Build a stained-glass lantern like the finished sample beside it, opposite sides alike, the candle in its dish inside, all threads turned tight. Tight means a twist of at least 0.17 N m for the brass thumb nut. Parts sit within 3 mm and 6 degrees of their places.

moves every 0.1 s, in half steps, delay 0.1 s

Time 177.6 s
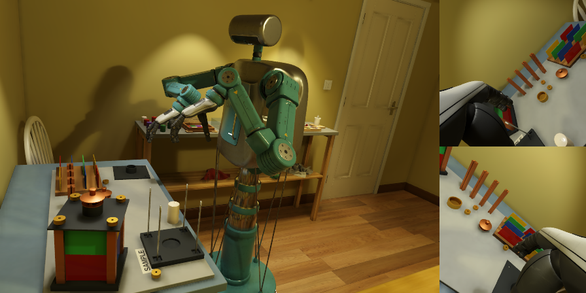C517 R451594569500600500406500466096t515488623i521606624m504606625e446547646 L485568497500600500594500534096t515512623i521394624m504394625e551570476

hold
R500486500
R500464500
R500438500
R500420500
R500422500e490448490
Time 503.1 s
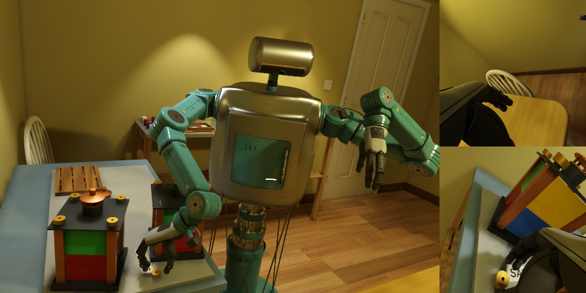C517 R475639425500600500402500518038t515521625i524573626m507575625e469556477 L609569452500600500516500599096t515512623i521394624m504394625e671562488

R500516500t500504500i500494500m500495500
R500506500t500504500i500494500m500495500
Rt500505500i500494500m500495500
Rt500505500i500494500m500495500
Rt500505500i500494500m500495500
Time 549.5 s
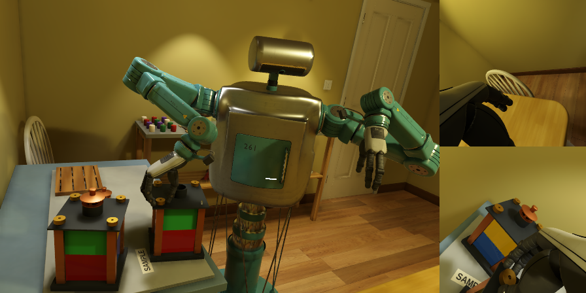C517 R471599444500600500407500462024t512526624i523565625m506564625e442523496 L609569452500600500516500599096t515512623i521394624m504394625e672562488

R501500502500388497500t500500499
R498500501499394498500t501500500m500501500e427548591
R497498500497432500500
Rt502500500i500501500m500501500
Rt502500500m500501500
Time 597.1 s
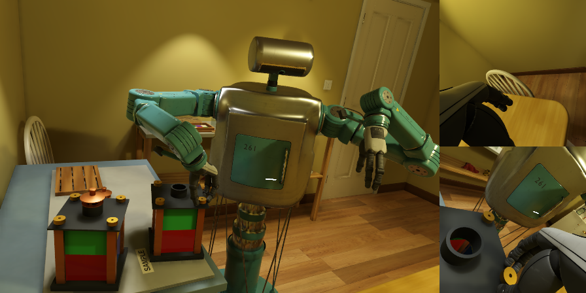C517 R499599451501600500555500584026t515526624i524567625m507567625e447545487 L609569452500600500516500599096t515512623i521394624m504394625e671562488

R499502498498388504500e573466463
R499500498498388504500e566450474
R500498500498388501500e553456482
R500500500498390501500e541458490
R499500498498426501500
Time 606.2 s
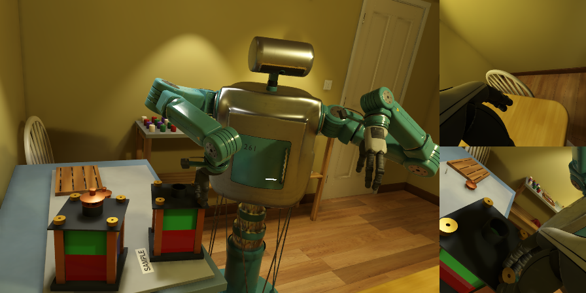C517 R499599451500600500490500599021t514527624i524563626m506564626e463535480 L609569452500600500516500599096t515512623i521394624m504394625e671562488

R500500500499610498500t501512497i499498498m500493497e428496541
R500500500499612498500i500496499
R500498500500612500500t501509498e423490558
R500498500500610500500
R500498500500610500500e432478572
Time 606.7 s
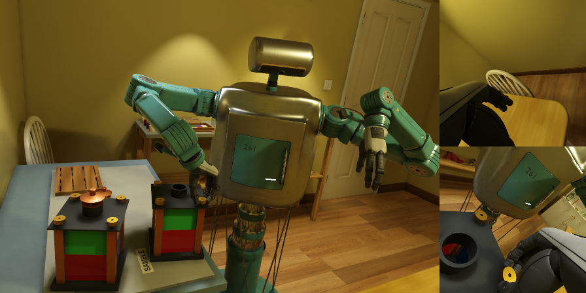C517 R499599451500600499580501560018t515530624i524563625m506563625e444534491 L609569452500600500516500599096t515512623i521394624m504394625e671562488

R500500500499610498500
R499500498499608498500
R500498500499594498500
R500498500500572500500
R502500499500556500500
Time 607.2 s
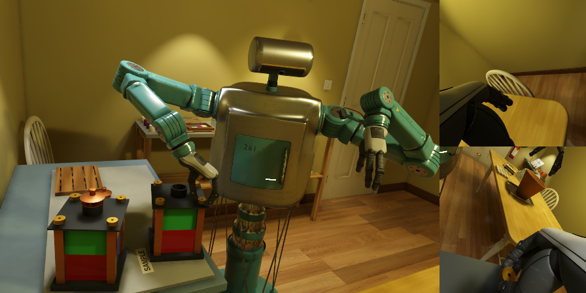C517 R499599451499600500594501467018t515530624i524563625m506563625e431526507 L609569452500600500516500599096t515512623i521394624m504394625e671562488

R500500497500552500500
R499498498500550500500e540428501
R500498500500546500500e527452501
R500500500500544500500e504490502
R500500500500542500500e486520501
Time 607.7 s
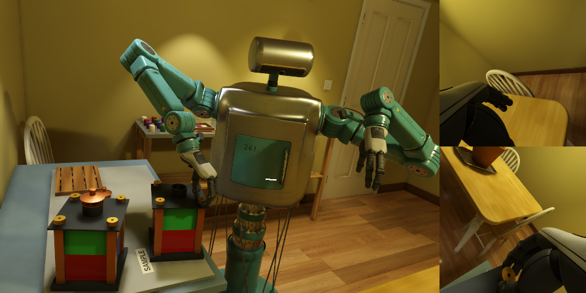C517 R499599451499600500569501427018t516530624i524563625m506563625e438511509 L609569452500600500516500599096t515512623i521394624m504394625e671562488

R500500500500542500500e477536501
R499500498500544500500e481540495
R499500498500566500500e486554480
R499500498500592500500
R499498498499608498500
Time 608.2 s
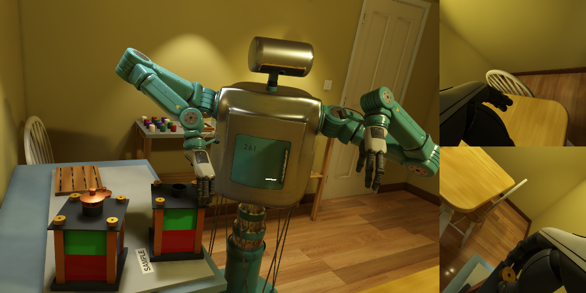C517 R499599452499600501530501405018t515530624i524563625m506563625e434520507 L609569452500600500516500599096t515512623i521394624m504394625e671562488

R499498498498612501500t499510498i499497499m500495499
R499500498498612501500e588490425
R499500498500612500500
R497500500501614502500e584496444
R497500500501614502500e583500453
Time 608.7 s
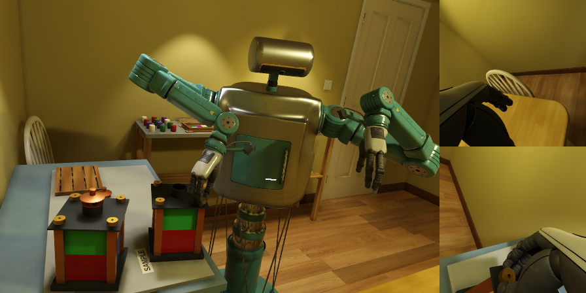C517 R499598451501600500436501423018t514530625i524562625m507563626e451521490 L609569452500600500516500599096t515512623i521394624m504394625e671562488

R497500500501612502500
R498500501501608502500e556502474
R498500501500574500500e545490486
R500498500498530501500
hold
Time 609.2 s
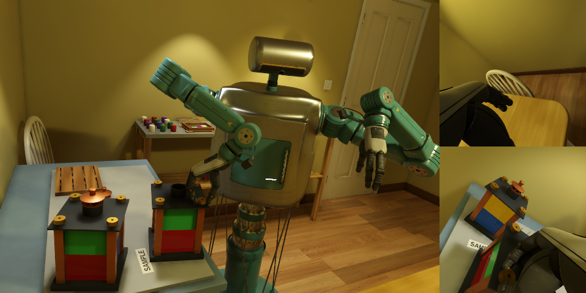C517 R499598451500600501400500506018t514530625i524562625m507563626e468521482 L609569452500600500516500599096t515512623i521394624m504394625e671562488

R497500500500500500500t502510497
Rt502509497i499498499
R498500501500488500500t501504499i500499500m500498499
R498500501500470500500t499500500i500501500m500501500
R499498498500440500500t499499500i500501500
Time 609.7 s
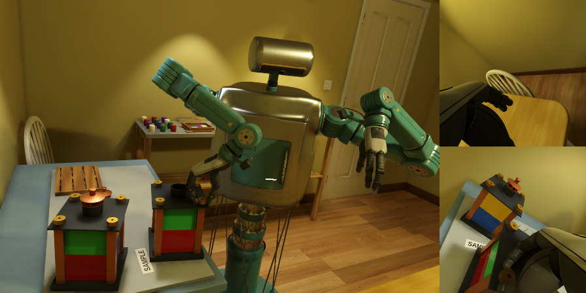C517 R499599451500600500400500506019t515529624i524563625m507562626e468521482 L609569452500600500516500599096t515512623i521394624m504394625e671562488

R499500498500408500500t499499500i500502500m500503500
R498500501500392500500t499498500i500503500m500503500e444478536
R498500501500390500500i500502500m500503500
R500500500500390500500t499499500e420490553
R501500502502390499500
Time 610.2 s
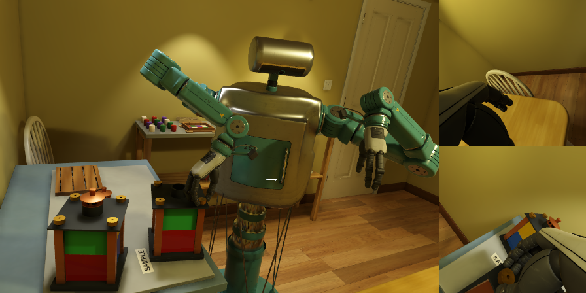C517 R499598451499600500427500432025t514526625i524566625m507566626e457517489 L609569452500600500516500599096t515512623i521394624m504394625e671562488

R501500502502388499500m500501500
R500500500499390498500t501500500e406536575
R500498500499398498500t501501500
R497500500500408500500m500499500
R499500498500416500500i500501501
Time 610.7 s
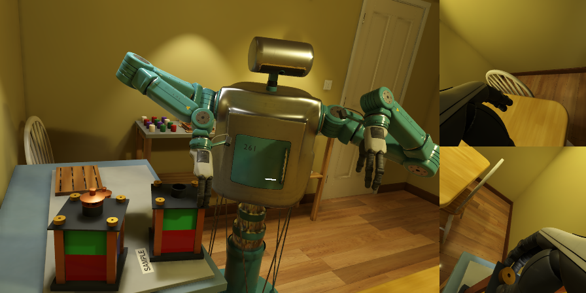C517 R499598452499600500518501402026t514526625i524566625m507568626e434522506 L609569452500600500516500599096t515512623i521394624m504394625e671562488

R499500498502428499500
R500498497499436498500e494504508
R500500497499438498500t501500500e486534501
R499502498500436500500e479566497
R500502500500430500500e484582487 Le497502497
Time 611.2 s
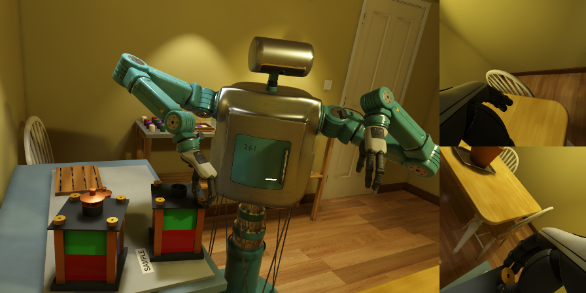C517 R499598451500600500575500434025t515527625i524567626m507567626e430524511 L609569452500600500516500599096t515512623i521394624m504394625e671562488

R501500502500424500500e497582477
R500498500500412500500
R498500501500400500500
R502500499499390498500
R502500499499388498500
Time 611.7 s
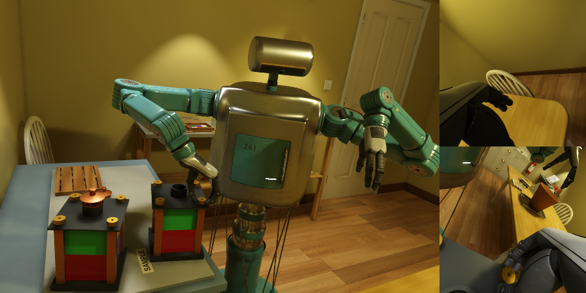C517 R499598451500600500600500503025t515526625i524567626m507567626e432542503 L609569452500600500516500599096t515512623i521394624m504394625e671562488

R501500502498388501500e572506427
R501500502498388501500
R500500500500388503500e583488440
R499500498498388504500
R499500498497388503500e573472460
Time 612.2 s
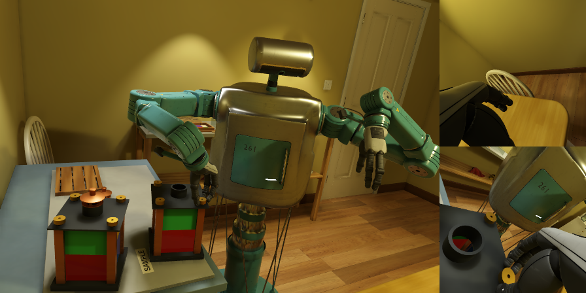C517 R499598452502600500549499587025t515526625i524567626m507567626e450544485 L609569452500600500516500599096t515512623i521394624m504394625e671562488

R499502498498388501500e570454468
R499500498497388503500e556452480
R500498500497388503500e544452490
R500498500500418503500
R500498500501462502500
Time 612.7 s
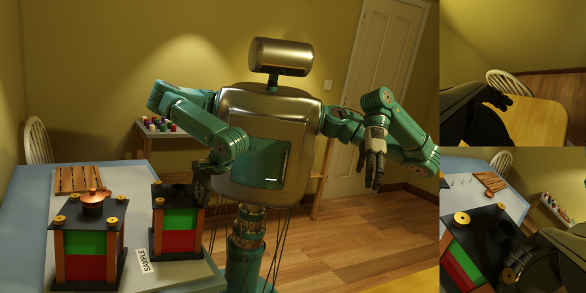C517 R499598451501600500450501587025t515526625i524567626m507567626e466534479 L609569452500600500516500599096t515512623i521394624m504394625e671562488

Re503494500
R499500498
hold
Rt500502500i500497500m500498500
R500502500500510500500t500506500i500493500m500494500
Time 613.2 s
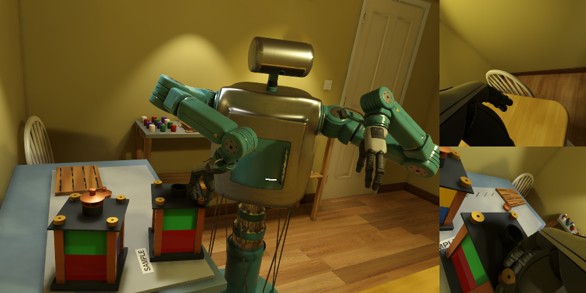C517 R499598451500600500436500577025t515526625i524567626m507567626e468532478 L609569452500600500516500599096t515512623i521394624m504394625e671562488

R500502500500526500500
R500500500499554498500t500504499i500498499m500499499
R500500500499584498500t501507498i499498499m500498498e478510505
R500500500500604500500t502510497i499497498m499496497
R500500500500610500500t502510497i499496498e453508518
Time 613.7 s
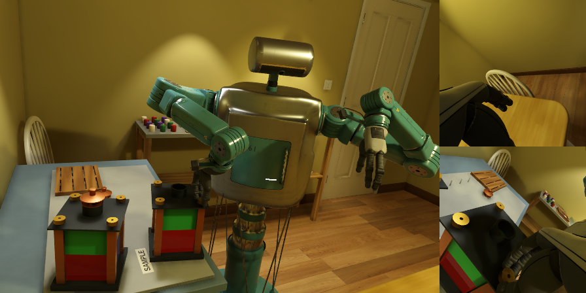C517 R499598451501600500470501595019t514529625i524563626m507564625e465534479 L609569452500600500516500599096t515512623i521394624m504394625e671562488

R498500501500612500500i499495498
R498498501500612500500e429496540
R500498500502610499500
R500498500500610500500e425490557
R500498500500610500500e427482565
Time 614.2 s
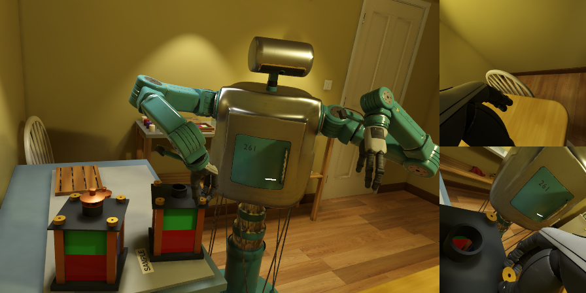C517 R499599451500600500566500575018t515530624i524563625m506563625e449535487 L609569452500600500516500599096t515512623i521394624m504394625e671562488

R500498500499612498500t502507498
R500498500499610498500t502509498
R500498500499608498500
R500498500500594500500
R502498499500572500500t501508498
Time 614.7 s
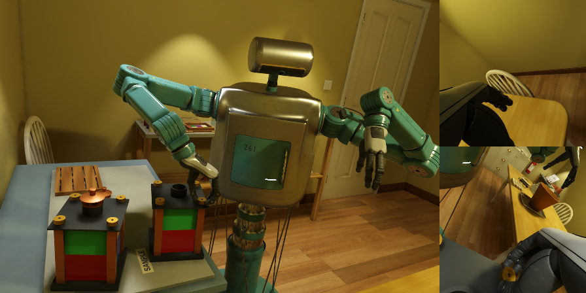C517 R499599451499600500599501483018t515531624i524563625m506563625e432529505 L609569452500600500516500599096t515512623i521394624m504394625e671562488

R500500497499556498500
R500498497499550498500t501507498i499495499m500497499
R499498498500550500500t500506498i499496499m501498500e541424500
R500500500501548502500e533446499
R501500502502544499500e508486501
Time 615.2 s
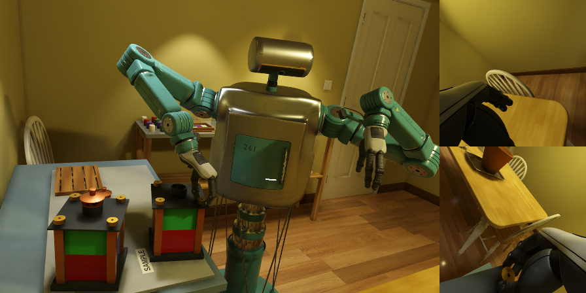C517 R499599451499600500575500433018t516530624i524563625m506563625e436513509 L609569452500600500516500599096t515512623i521394624m504394625e671562488

R500500500502542499500e486520501
R499500498500542500500e476540499
R499500498500544500500e476546496
R499500498500566500500e489550480
R499500498500594500500e516536456
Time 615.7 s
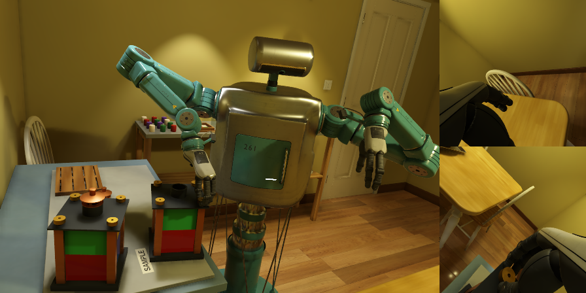C517 R499599452499600501543501410018t514530624i524563625m507563625e434517509 L609569452500600500516500599096t515512623i521394624m504394625e671562488

R499498498498608501500
R499498498498612501500t502508498m499497499
R499500498498612501500t502509498i499495499e584490426
R499500498500612500500t502510498
R499498498500612500500e585492446
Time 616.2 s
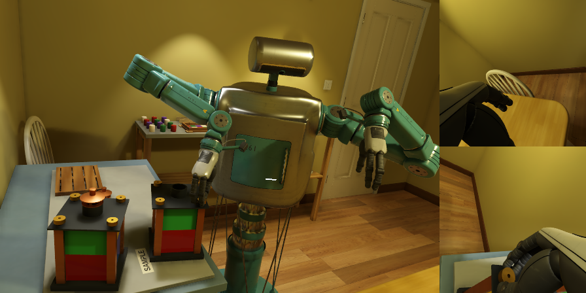C517 R499599451500600500452500412018t515529624i524562625m506563625e447521493 L609569452500600500516500599096t515512623i521394624m504394625e671562488

R497500500501614502500e581498454
R497500500501614502500
R498500501501610502500e561500473
R498498501501574502500
R500498500500530500500
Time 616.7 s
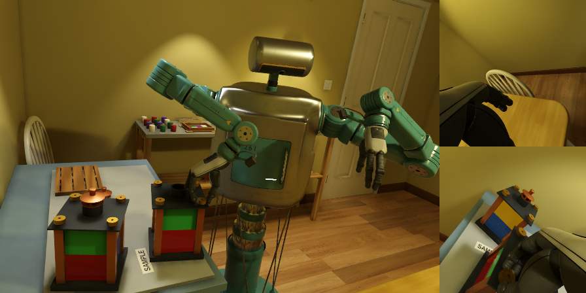C517 R499599451500600501400500495018t514529624i524562625m506563625e466522482 L609569452500600500516500599096t515512623i521394624m504394625e671562488

R498500501500506500500t504509498i499496499
Rt504510497i499496498m500496498e504492502
Rt505510497
hold
Rt504509498i499496499m500497499
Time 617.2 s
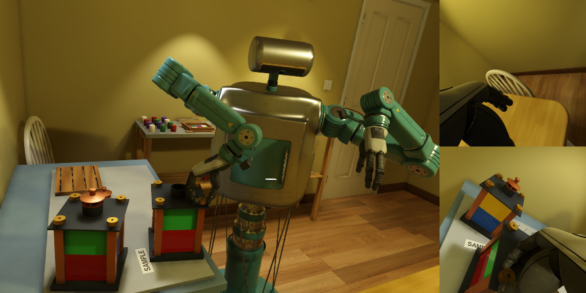C517 R499599451500600501400500509018t514530624i524562625m506563625e469521481 L609569452500600500516500599096t515512623i521394624m504394625e671562488

R499498498500488500500t501504500i500498500m500499500
R499498498500472500500t499500500i500500501m500501500
R497498500499440498500t500499500i500501500m500501500
R497500500499408498500t500499500i500502500m500502500
R498500501500392500500t500498499i500503499m500503500e444480536
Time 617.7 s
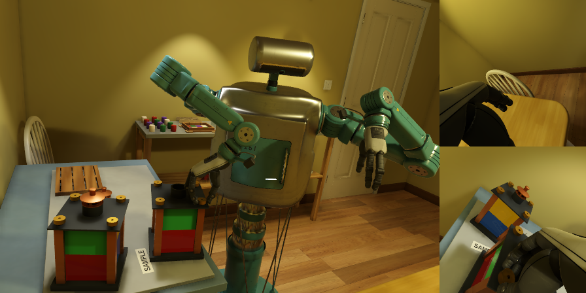C517 R499598451500600500401500485021t514528625i524563626m506564625e466519483 L609569452500600500516500599096t515512623i521394624m504394625e671562488

R501500502500388500500i500503500m500503500
R500500500500388500500e422492554
R500500500500388500500
R501500502500388500500i500501500
R501500502500390500500t501500501m500501500e409538572
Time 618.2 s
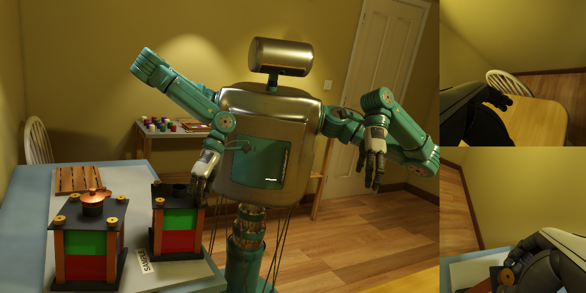C517 R499598451500600500461500408026t514526624i524566625m506567625e447517495 L609569452500600500516500599096t515512623i521394624m504394625e671562488

R499500498499424498500i500501500
R497500497499470498500
hold
hold
R501502502t501503500i500499500m500499500
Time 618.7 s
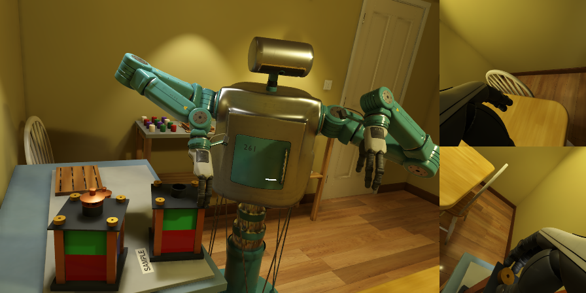C517 R499598451499600500515500401027t515526625i524567625m506568625e434522506 L609569452500600500516500599096t515512623i521394624m504394625e671562488

R503502503t500506500i500495500m500496500e496510498
R503502503t500506500
Rt500506500i500495500m500495500
Rt500500499m501500500
Rt501512496i499495498m500495498
